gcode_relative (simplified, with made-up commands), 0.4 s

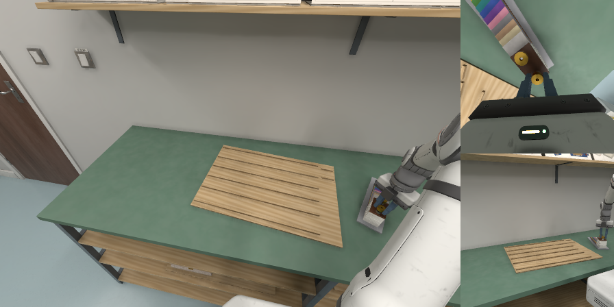R 512 -280 97, 1 0 -100, -85 -53 0, 24. Base. Camera 7 166 698, 75 15 -65, 19 -98 0

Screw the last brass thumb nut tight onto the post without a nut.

G91 G1 X-0.4 Y-0.3 Z-0.1 A0.5 B0.2 C-45.2 S11.6
